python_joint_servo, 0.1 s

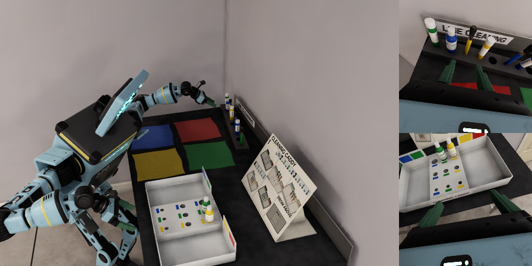R joints 128 87 -83 136 -92 50 -166, 467 -272 153, 61 48 -64, 62 -78 0, 110. L joints 144 128 -92 99 -109 54 -171, 283 812 123, 64 50 -58, 62 -79 0, 46. Torso joints 342. Base. Camera 1242 -1085 1216, -42 74 -53, 88 48 -2
right.servo_j([2.230, 1.516, -1.447, 2.366, -1.598, 0.864, -2.893])
right.gripper.move(0.110)
left.servo_j([2.514, 2.227, -1.602, 1.728, -1.908, 0.936, -2.978])
left.gripper.move(0.046)
torso.move(0.342)
base.move(0.000, 0.000, 0.000)

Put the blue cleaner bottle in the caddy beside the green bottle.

left.servo_j([2.512, 2.224, -1.602, 1.709, -1.900, 0.929, -2.991])
